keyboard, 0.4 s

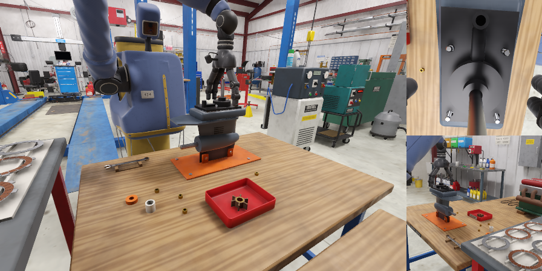R 78 108 760, -1 100 0, -49 -1 87, 142, tips 0 -83 177, 15 82 179, -15 81 178. Camera 384, 1 33 94, 100 -2 0

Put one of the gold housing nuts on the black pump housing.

> d1 r83 w1 x29 thumb 0 9 0 index 0 -15 0 middle 0 -16 0
